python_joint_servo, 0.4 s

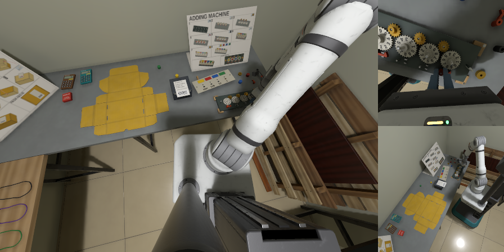R joints 36 31 126 1 23 -71, 398 -249 33, 0 0 -100, 56 -83 0, 11. Torso joints 491. Base. Camera -21 149 696, 36 -1 -93, -1 -100 0
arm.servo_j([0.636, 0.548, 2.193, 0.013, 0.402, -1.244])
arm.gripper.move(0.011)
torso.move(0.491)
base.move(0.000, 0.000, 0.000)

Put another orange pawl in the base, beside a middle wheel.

arm.gripper.move(0.026)
